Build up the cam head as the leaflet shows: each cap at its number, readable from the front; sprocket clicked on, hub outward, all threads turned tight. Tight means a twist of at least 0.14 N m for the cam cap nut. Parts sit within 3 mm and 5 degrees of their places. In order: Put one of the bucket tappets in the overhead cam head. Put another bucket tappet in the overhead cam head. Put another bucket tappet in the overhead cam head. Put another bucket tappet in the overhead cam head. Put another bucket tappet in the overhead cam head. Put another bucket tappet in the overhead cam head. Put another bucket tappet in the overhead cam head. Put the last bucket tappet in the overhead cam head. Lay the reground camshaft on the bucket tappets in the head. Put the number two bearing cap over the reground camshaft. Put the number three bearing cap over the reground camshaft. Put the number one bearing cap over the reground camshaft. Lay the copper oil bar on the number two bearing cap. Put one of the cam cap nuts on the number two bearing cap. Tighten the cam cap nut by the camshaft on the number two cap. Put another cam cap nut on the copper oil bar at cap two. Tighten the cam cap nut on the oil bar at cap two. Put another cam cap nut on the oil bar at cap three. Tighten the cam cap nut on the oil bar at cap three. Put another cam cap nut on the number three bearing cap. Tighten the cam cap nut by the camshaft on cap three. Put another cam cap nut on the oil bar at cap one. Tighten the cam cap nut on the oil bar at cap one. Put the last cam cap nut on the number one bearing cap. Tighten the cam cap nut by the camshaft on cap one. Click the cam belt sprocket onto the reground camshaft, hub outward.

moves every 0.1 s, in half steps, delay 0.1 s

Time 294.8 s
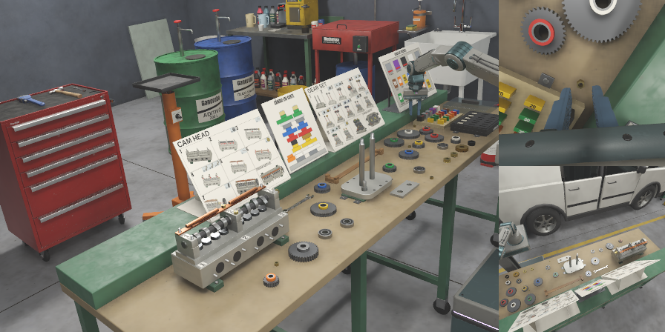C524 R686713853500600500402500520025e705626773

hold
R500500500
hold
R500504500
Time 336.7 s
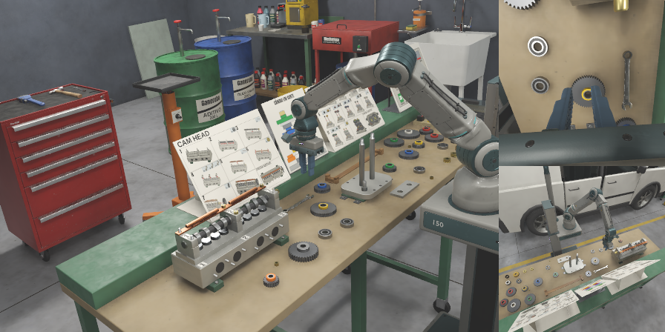C524 R538683643499600500429500570022e592580589

R630514542500486498500
R628514546500486498503
R626514548500486498500
R626512548500484500500
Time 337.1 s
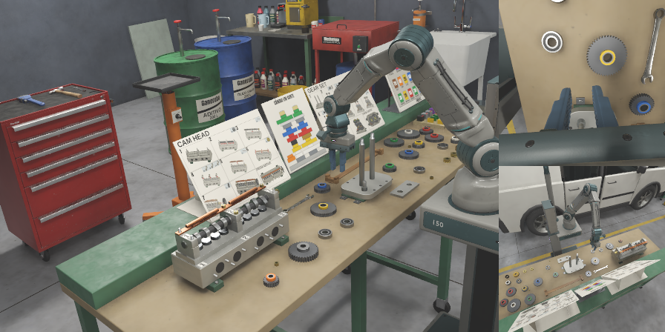C524 R565686652499600500422500562025e603572596

R625512550500484500500
R625512554500486500500
R623514555500486498500
R623514557500484498500
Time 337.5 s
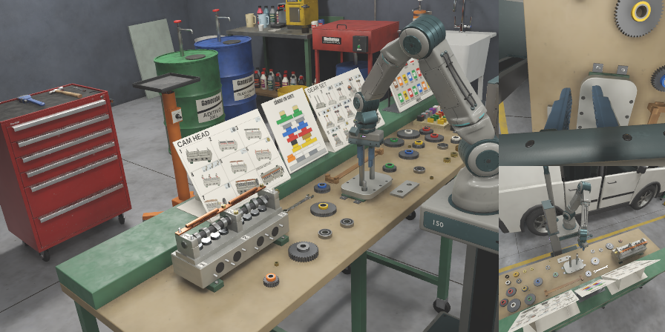C524 R591689663499600499415500553025e612568605

R620514559502484500500
R618518563502484500500
R614528565500486498500
R612538566500486498500
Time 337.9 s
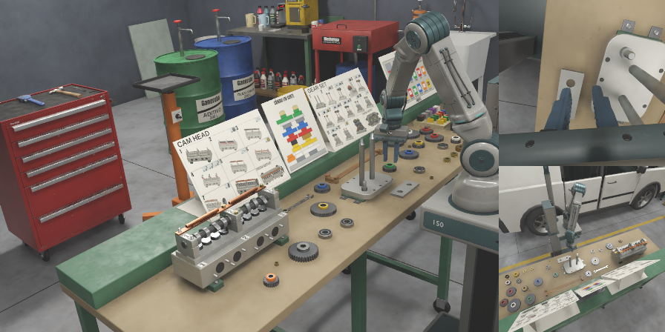C524 R615693676500600500410500543025e617569618

R610546566500484500500
R607550568502484500500
R603554569502486500500
R601554571502486500500
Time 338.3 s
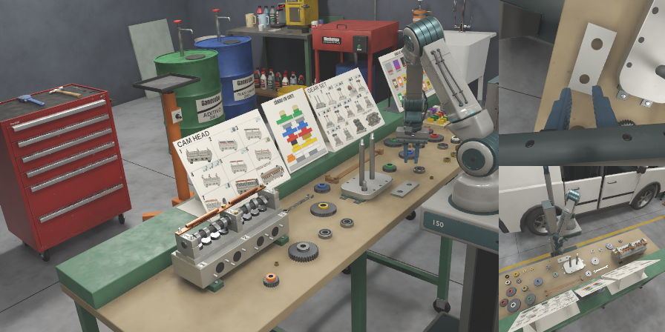C524 R637704690500600500406500533025e622576638

R603556573500484500500
R597556571500486500500
R567550551502490498500
R535538528502494498500
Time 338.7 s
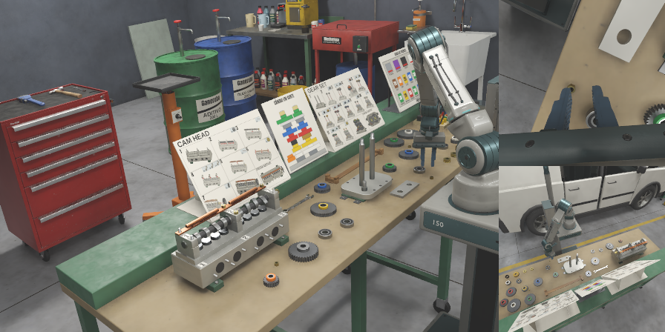C524 R656715704500600499403500524025e632587656

R511520509
R504508502
hold
hold
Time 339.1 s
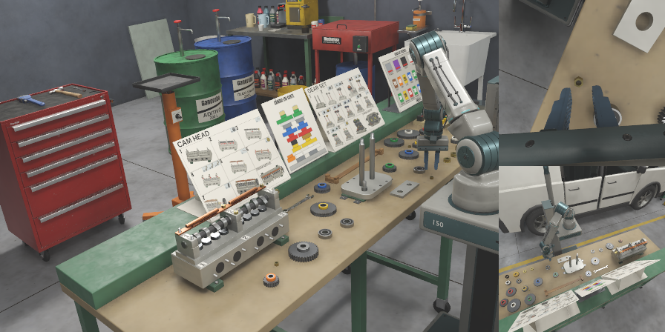C524 R658718706500600500403500523025e633590658

hold
hold
R504522498500502500500
R510542497
R508550499500502500500
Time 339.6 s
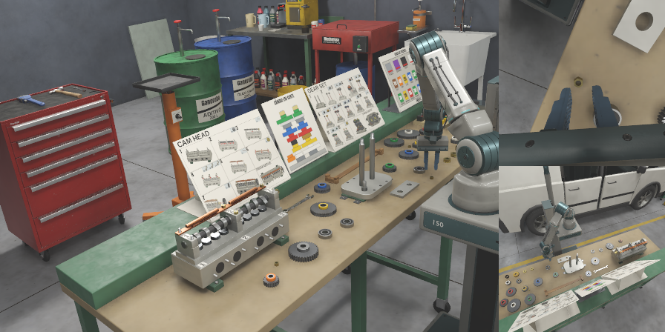C524 R658721705500600500403500524025e634592660

R504540500
R498524500
R500508500
hold
